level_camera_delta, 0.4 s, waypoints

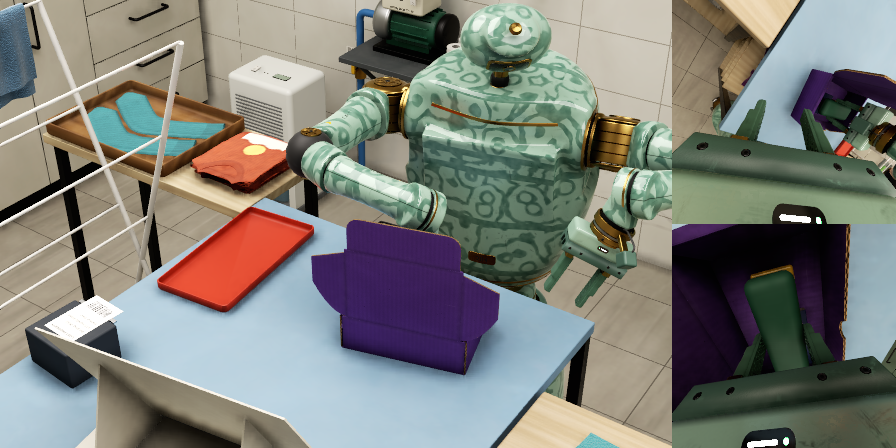R 118 1125 1475, -1 100 1, 36 0 93, 52. L 358 1034 1394, -46 89 -2, -88 -45 15, 49. Base. Camera 1186, -1 54 84, 100 2 0

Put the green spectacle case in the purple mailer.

R500522500500500500497 L500500500500500499500 B500500500
